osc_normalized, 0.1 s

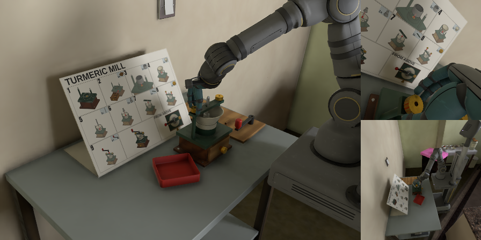R 431 206 181, -1 1 -100, 86 -51 -1, 32, tips 13 16 105, 18 61 105, 4 61 105. Base. Camera -87 907 640, 55 -67 -50, -76 -65 5

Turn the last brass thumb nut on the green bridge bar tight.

[-0.003, 0.002, -0.002, 0.000, 0.003, 0.276, 0.20, 0.000, 0.000, 0.000, 0.000, 0.000, 0.000, 0.000, 0.000, 0.000, 0.000, 0.000, 0.000]
